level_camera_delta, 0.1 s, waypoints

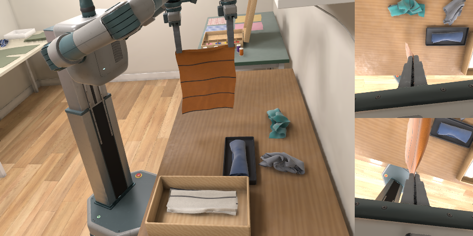R -53 458 1369, 0 100 0, -2 0 -100, 3. L 167 459 1365, 0 100 0, -2 0 -100, 3. Base. Camera 895, -7 50 86, 99 13 0

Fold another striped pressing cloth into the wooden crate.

R500499501500500500497 L500499501500500500502 B523451487
